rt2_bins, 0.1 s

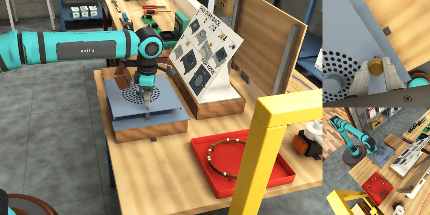R 639 -245 1005, 0 0 -100, -74 -68 0, 24. Camera 26 -944 1649, 57 58 -59, 73 -68 3

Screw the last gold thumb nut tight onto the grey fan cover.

0 128 128 126 128 128 128 254
